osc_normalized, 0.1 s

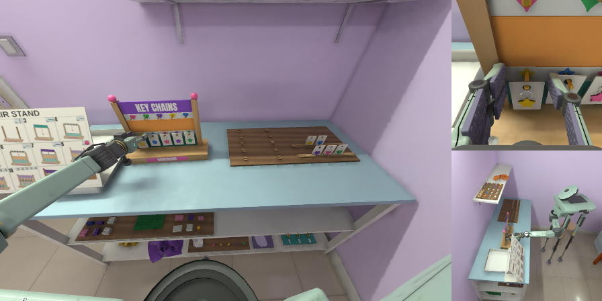R 907 153 137, 90 -26 -34, -28 -96 0, 53. Base. Head -21 42. Camera 235 -30 551, 70 -27 -66, -35 -94 0

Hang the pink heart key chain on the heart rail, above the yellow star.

[-0.014, -0.002, -0.016, 0.001, -0.001, 0.027, 0.12, 0.000, 0.000, 0.000, 0.000, 0.000]
